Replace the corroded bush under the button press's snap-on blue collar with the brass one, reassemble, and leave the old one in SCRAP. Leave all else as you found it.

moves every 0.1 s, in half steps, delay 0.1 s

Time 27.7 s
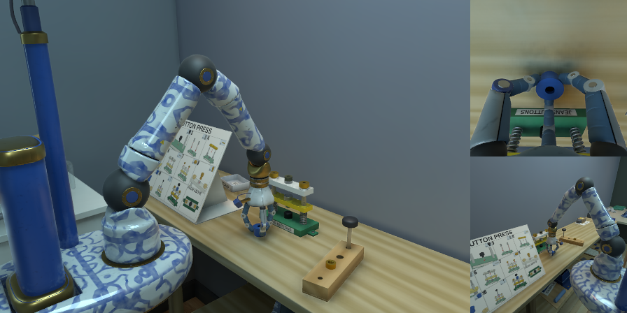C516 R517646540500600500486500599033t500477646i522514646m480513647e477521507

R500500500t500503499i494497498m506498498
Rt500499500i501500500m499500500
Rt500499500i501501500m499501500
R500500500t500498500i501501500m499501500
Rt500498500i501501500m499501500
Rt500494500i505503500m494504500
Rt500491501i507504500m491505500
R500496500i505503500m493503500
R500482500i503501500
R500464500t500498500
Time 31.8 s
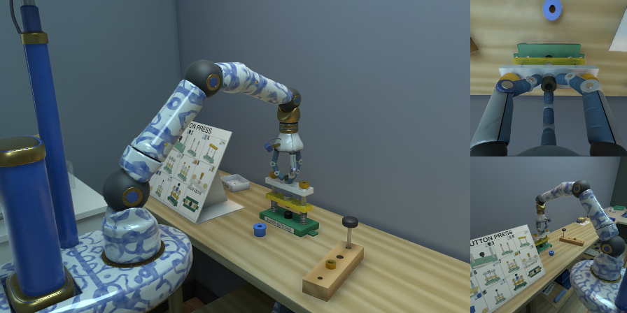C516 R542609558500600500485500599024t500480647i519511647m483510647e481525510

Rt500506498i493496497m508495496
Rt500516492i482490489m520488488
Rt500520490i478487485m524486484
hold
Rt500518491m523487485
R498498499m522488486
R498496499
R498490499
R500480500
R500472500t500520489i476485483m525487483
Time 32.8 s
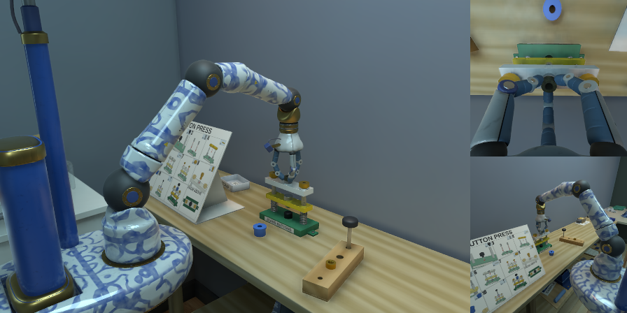C516 R542609558500600500485500599019t500482646i516510646m485508646e480525510

R500466500t500522487i473483480m528485480
R500452500t500525486i471482478m530484478
R498446499
R498464499t500524486
R500490500
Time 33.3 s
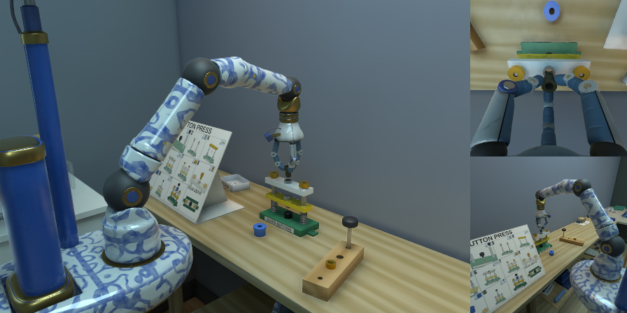C516 R542600558500600500485500599019t500483646i516510646m486508646e479523509

R502506501
hold
hold
R490482527504508505500t500522487i472482479m528485480
R484466556508514510500t500520489i475483482m525487483
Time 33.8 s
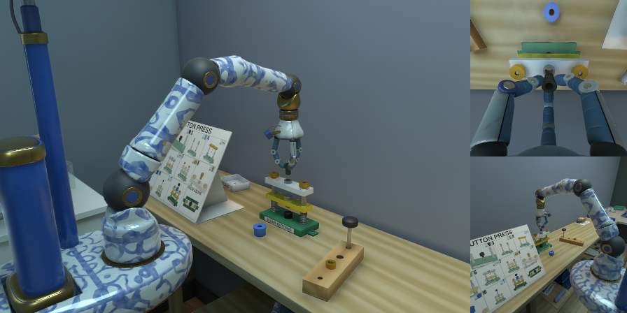C516 R542599559500600500486500599019t500483646i516510646m486508646e479523510

R478476585512520515500t500519490i477484484m523488485
R473498601515524518500t500517491i478485485m522489486
R469512608515526521500t500516492i479486486m520489488
R466518608515526521500m519489488
R464526605516526519500t500515493i479487487m518489489
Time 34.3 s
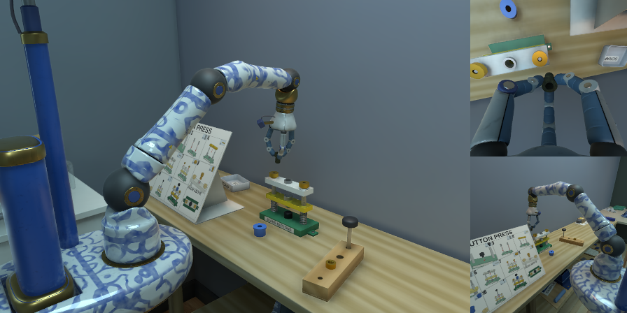C516 R535596583486598512507489599019t500483646i518509647m487509646e485535521

R460534600517524518500
R457542593517524518500i480488488m517489490
R453552588516524519500
R451560583515524518500m517490490
R449564579514522516500t500515493
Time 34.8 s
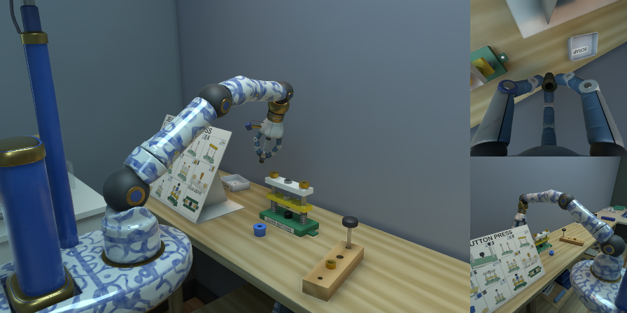C516 R525605606475593528529480594019t500482646i518509647m487508646e486543528

R448564576514522516500
R450562573514520516500
R459554562513518513500
R465544549511516509500
R475530534507512507500
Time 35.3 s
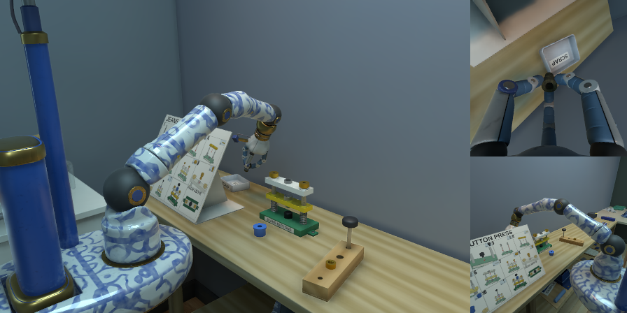C516 R512621626469585543548476584020t500482646i518509646m487508646e486550535

R485518521504506505500
R494510510503502502500
hold
hold
hold
